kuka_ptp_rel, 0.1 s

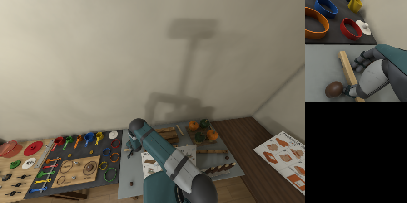R joints -40 81 93 -31 0, 452 347 15, -1 0 -100, 77 64 -1, 45, tips 15 17 124, 24 77 125, 6 77 125. Torso joints 936. Base. Camera 23 167 1033, 73 -6 -68, -8 -100 0

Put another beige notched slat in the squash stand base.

GRIP(38.1)
SET_thumb({thumb_x -0.2, thumb_y 5.7, thumb_z 0.0})
SET_index({index_x 0.0, index_y -4.5, index_z 0.0})
SET_middle({middle_x 0.0, middle_y -5.4, middle_z -0.2})
